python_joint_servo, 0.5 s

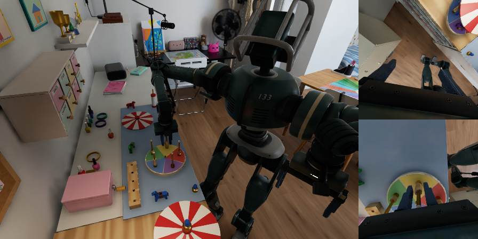R joints 92 77 -108 133 -101 78 -2, 314 -289 67, 0 0 -100, -87 50 0, 28. L joints -16 120 30 122 -60 85 -138, 344 303 268, 0 0 -100, 0 -100 0, 110. Torso joints 417. Base. Camera 795 296 744, -57 -58 -58, -71 70 -1
right.servo_j([1.604, 1.338, -1.877, 2.330, -1.761, 1.368, -0.041])
right.gripper.move(0.028)
left.servo_j([-0.280, 2.091, 0.532, 2.127, -1.040, 1.475, -2.400])
left.gripper.move(0.110)
torso.move(0.417)
base.move(0.000, 0.000, 0.000)

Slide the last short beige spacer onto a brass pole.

right.servo_j([1.663, 1.355, -1.813, 2.350, -1.669, 1.448, -0.053])
